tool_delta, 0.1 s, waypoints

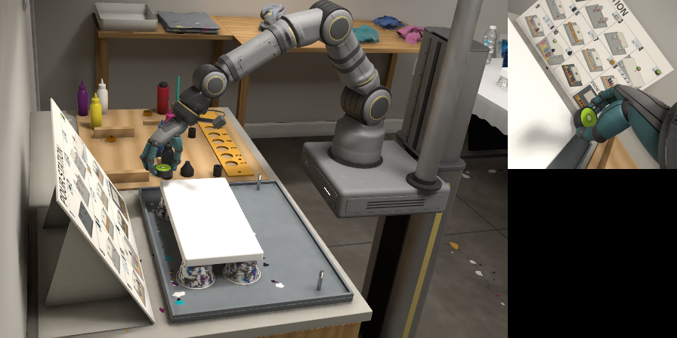R -138 624 1200, -1 100 0, -86 0 -51, 35, tips 13 15 105, 18 62 105, 4 62 105. Base. Camera 741, 5 45 89, 100 -10 0

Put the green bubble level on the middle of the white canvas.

R551488498500500499486t501514498i499491498m500496499 B501500500
